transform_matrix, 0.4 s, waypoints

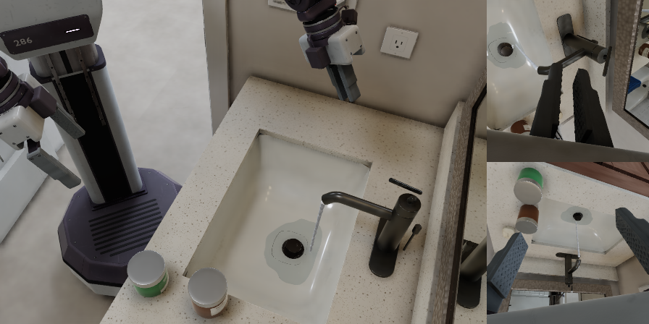R 499 -5 281, 14 36 -92, -97 21 -7, 104. L 563 493 280, 46 27 -85, 83 22 52, 14. Camera 1038 75 854, -57 24 -79, 39 92 0
right matrix: -0.170 -0.975 0.144 0.499 -0.908 0.212 0.362 -0.005 -0.384 -0.069 -0.921 0.281; gripper: 0.104
left matrix: -0.324 0.826 0.462 0.563 0.938 0.217 0.270 0.493 0.123 0.520 -0.845 0.280; gripper: 0.014

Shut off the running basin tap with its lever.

right matrix: 0.590 -0.777 0.222 0.531 -0.730 -0.395 0.558 -0.007 -0.346 -0.491 -0.800 0.224
left matrix: 0.153 0.719 0.678 0.658 0.743 -0.536 0.400 0.503 0.652 0.443 -0.616 0.265; gripper: 0.001
